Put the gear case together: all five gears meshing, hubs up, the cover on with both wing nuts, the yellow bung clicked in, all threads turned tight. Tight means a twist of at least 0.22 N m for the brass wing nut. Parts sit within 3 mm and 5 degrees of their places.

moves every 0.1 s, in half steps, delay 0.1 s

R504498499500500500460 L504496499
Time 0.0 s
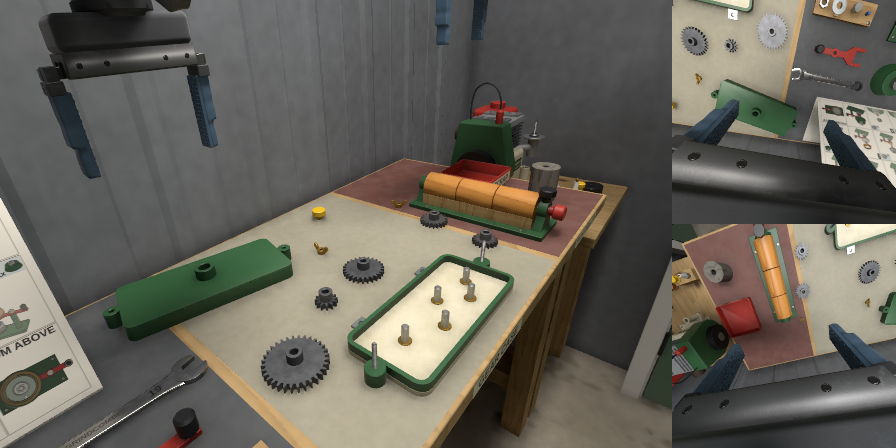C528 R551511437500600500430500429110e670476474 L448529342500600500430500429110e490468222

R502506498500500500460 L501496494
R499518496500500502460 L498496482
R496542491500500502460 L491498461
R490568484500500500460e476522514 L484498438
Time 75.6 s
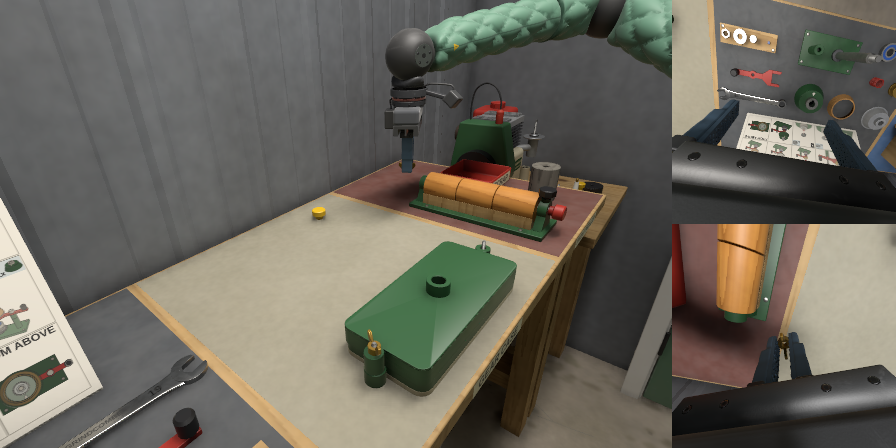C528 R529569435500600500475500403014e645500484 L429528282500600500430500429110e498504180

R535506402500512500500e472482486
R535508400498512500500e468484485
R535508402498514500500e463484484
R537508401498514500500e461482482
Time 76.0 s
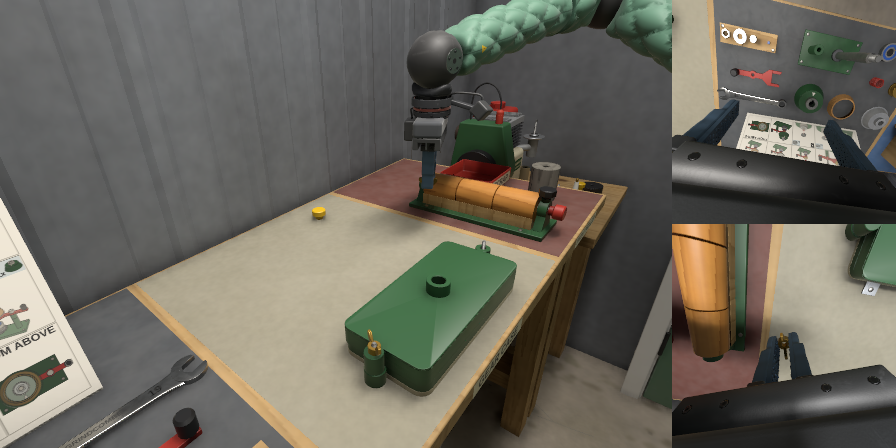C528 R535571414500600501466501406014e641495481 L429528282500600500430500429110e498504180

R537508401500512500500e456480479
R536508406500512500500e451482476
R533508410498512498500e451482476
R528506424498510498500e456484477
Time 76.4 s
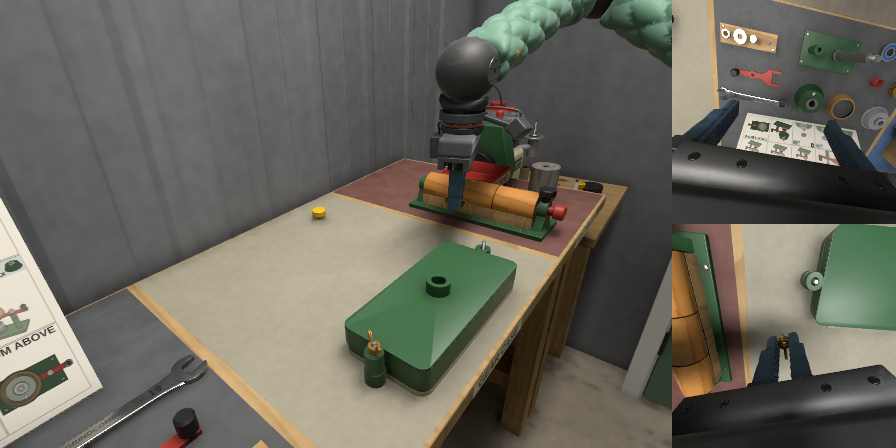C528 R543573394500600501457501410014e634490476 L429528282500600500430500429110e498504180

R522504442498508500500e463488480
R515502460e472494486
R511498477500502500500e480500492
R508498488e485504495
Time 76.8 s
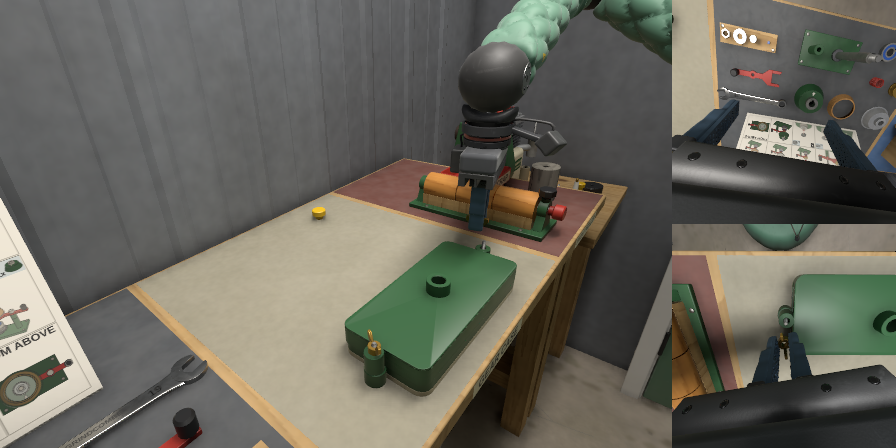C528 R547575380500600500451500413014e627486472 L429528282500600500430500429110e498504180

hold
hold
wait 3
R502500502
hold
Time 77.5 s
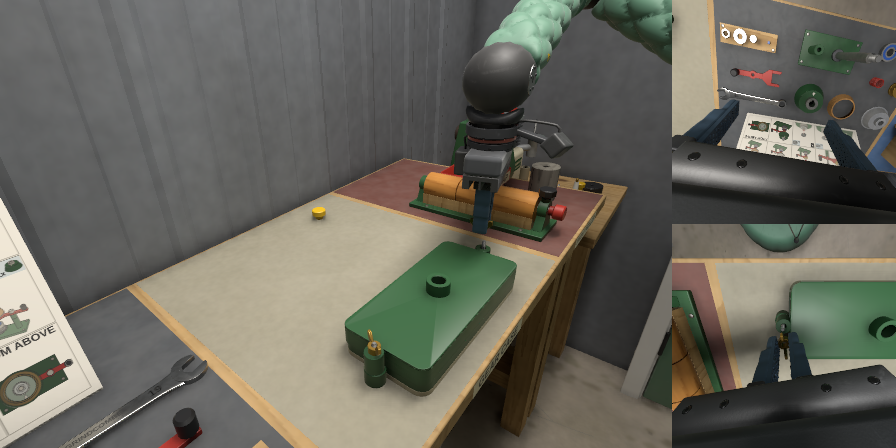C528 R547575379500600500451500413014e626486471 L429528282500600500430500429110e498504180

hold
hold
R509506496
R512516491
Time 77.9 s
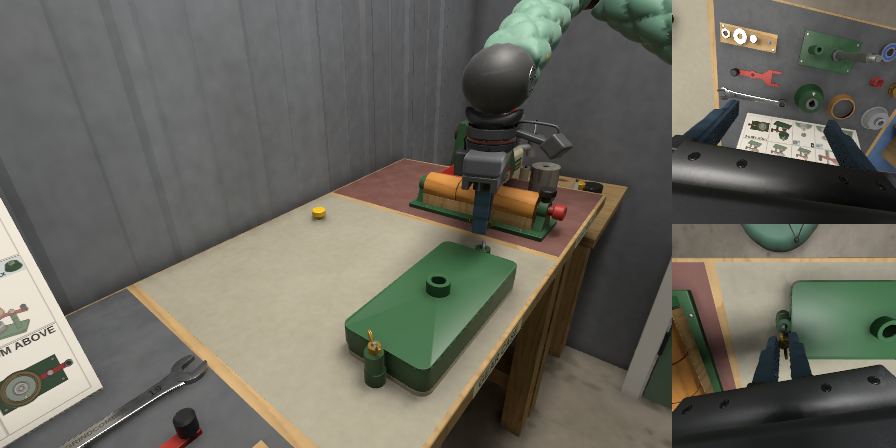C528 R548575379500600500451500413014e626486471 L429528282500600500430500429110e498504180

R511520493
R506520499
R504518499
R504516499
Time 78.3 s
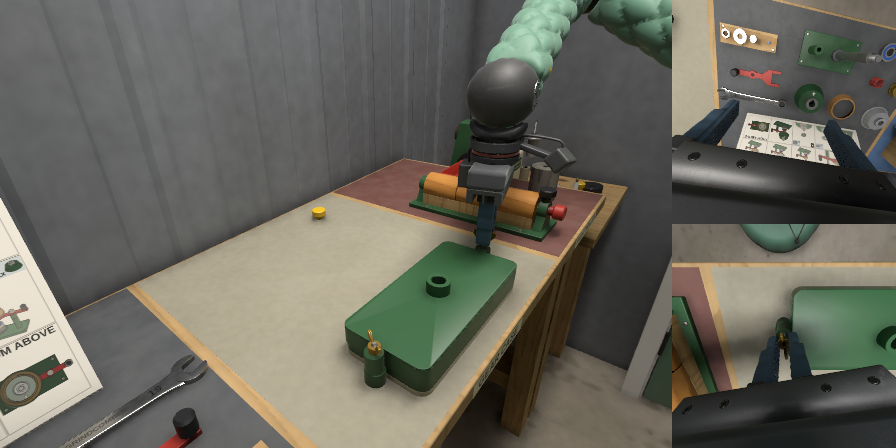C528 R549580378500600500451500413014e625488472 L429528282500600500430500429110e498504180

hold
hold
hold
R502500500498530500500e494490493
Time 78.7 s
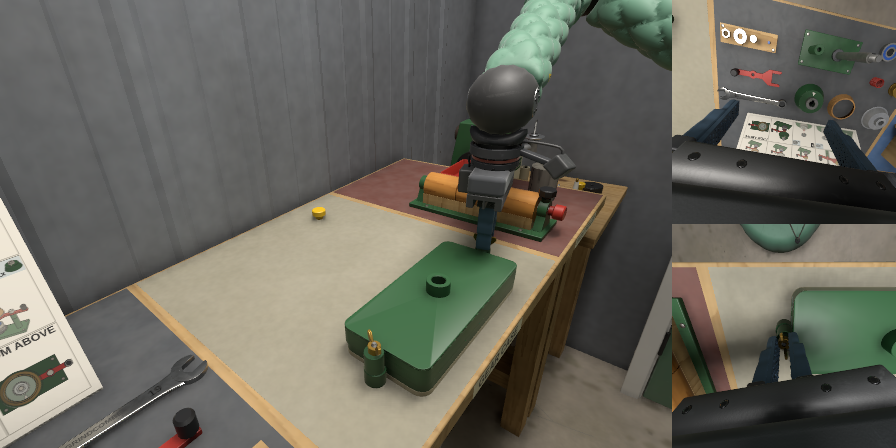C528 R549581378500600501451501413014e624489472 L429528282500600500430500429110e498504180

R502500500498560502500
R502500500500580502500e496470482
R502500500500590500500e495468479
R502500500498596500500e496464474
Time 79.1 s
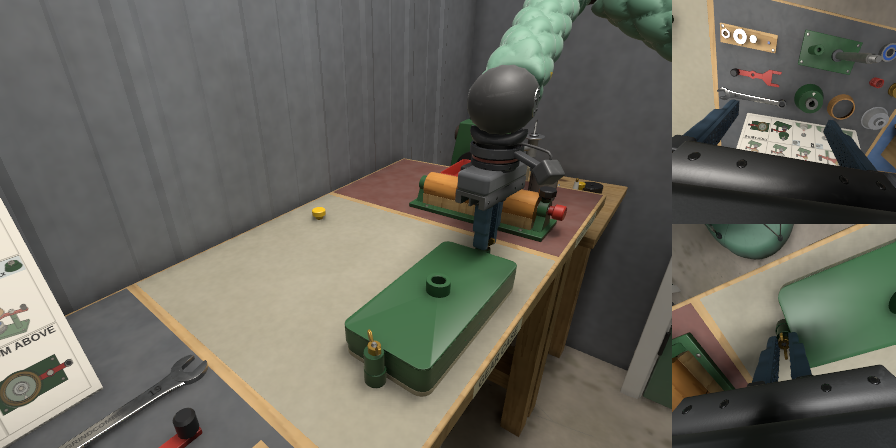C528 R549581378500600500414500449014e625482469 L429528282500600500430500429110e498504180

R502500500500596500500
R502500500500594500500e495462470
R502500500500594500500
R502500500500586500500e493462471
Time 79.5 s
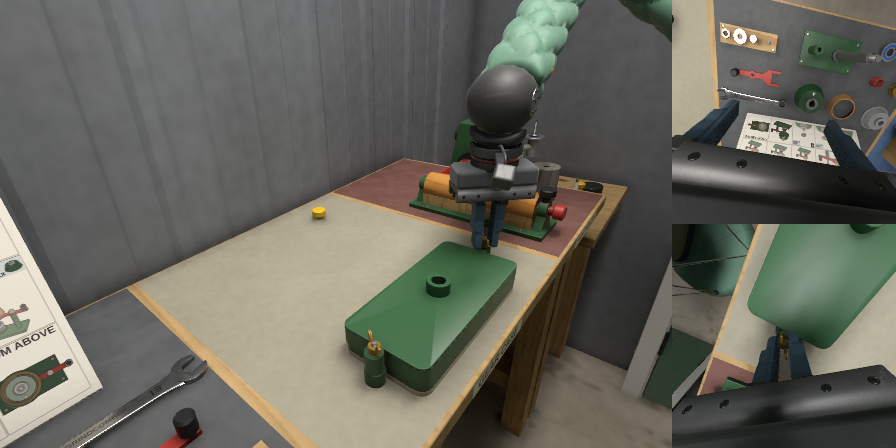C528 R549581378500600500401500516014e626473463 L429528282500600500430500429110e498504180

R502500500500574502500
R502500500500544502500
R502500500500516500500
hold
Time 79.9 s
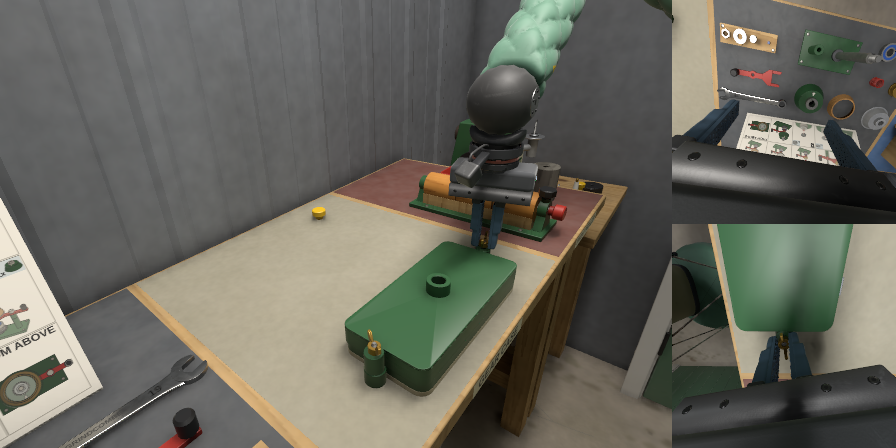C528 R549581378500600500413500549014e626468459 L429528282500600500430500429110e498504180

hold
R502500500500498500529
hold
hold
hold
